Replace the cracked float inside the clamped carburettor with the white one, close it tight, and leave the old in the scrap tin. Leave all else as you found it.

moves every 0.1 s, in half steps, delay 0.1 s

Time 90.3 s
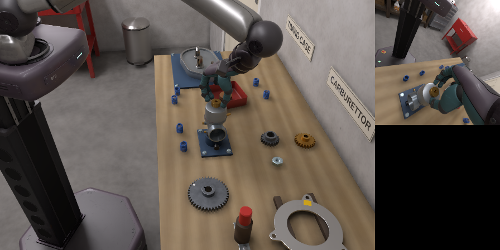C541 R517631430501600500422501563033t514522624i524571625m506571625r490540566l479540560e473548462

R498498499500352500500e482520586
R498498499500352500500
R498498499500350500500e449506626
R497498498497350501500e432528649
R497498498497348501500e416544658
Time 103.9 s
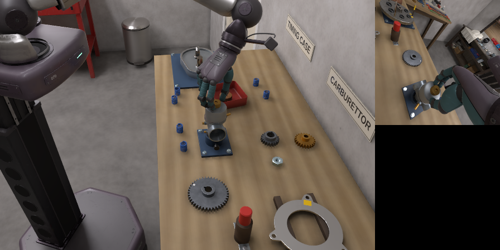C541 R518632430500600502436501423033t515523624i523571625m506571625r490540566l479539560e460556496

R498494496498350496500e415434557
R496496495498360496500t500504500i500495500m500495500
R495498497498380496500
R495500497498414496500t500504500i500495500m500495500
R497498498498450496500t500503500i500495500m500495500
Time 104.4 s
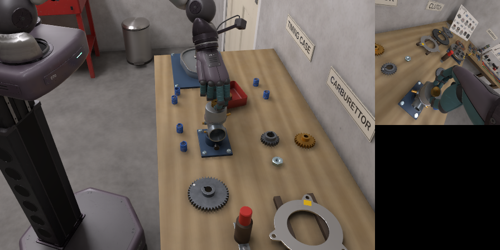C541 R518632430499600501535502406027t515525624i523567625m506567625r490540566l479539560e445541506

Rt500503500i500495500m500495500
R497498501t500499500i500495500m500495500
Ri500495500m500500499
Rt500503500i500499500m500498499
R497498501500504500500t501510498i499496498m500494498r500500499l500500498
